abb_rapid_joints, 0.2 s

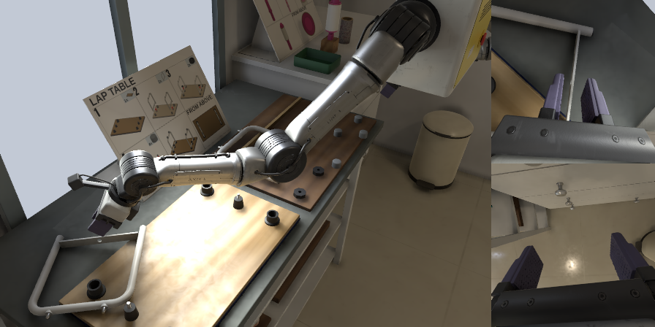R joints -56 41 14 137 -152 55 15, 200 -377 3, 42 6 -91, 14 -99 0, 94. L joints 26 37 48 59 14 -66 160, 438 818 76, 47 39 -79, 63 -78 -2, 27. Torso joints 327. Base. Camera -226 1188 760, 46 -65 -60, -81 -58 1
T_ROB_R: MoveAbsJ [-55.7,40.8,14.0,136.8,-151.9,55.4,15.1], vmax, fine, tool0;
T_ROB_R: g_MoveTo 94.0;
T_ROB_L: MoveAbsJ [25.5,36.7,48.0,58.5,13.7,-66.0,160.1], vmax, fine, tool0;
T_ROB_L: g_MoveTo 27.4;
Set_torso [326.9];
Set_base [0.0,0.0,0.0];

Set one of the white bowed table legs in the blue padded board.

T_ROB_R: MoveAbsJ [-55.8,40.7,14.0,137.0,-152.1,55.4,15.1], vmax, fine, tool0;
T_ROB_L: MoveAbsJ [28.3,37.6,46.9,51.9,11.2,-63.8,159.7], vmax, fine, tool0;
